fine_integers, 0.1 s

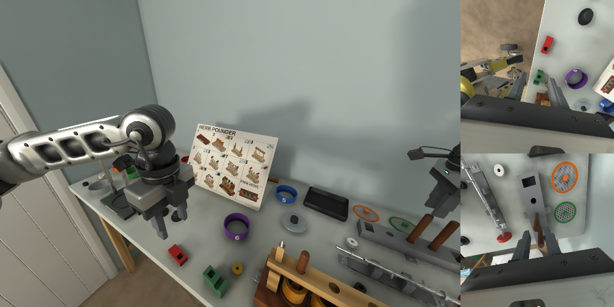R 564 -430 165, 0 0 -100, 96 -27 0, 28. L 319 200 201, 0 0 -100, 96 -27 0, 43. Base. Camera 129 24 476, 87 23 -44, 26 -97 0
56449,-42973,16496,25033,18960,-43,2776,31880,20018,20098,25015,18993,-41,4317,0,0,0

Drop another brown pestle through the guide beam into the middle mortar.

56449,-42972,15197,25031,18965,-50,2776,31878,20022,20097,25015,18992,-40,4317,0,-3,2
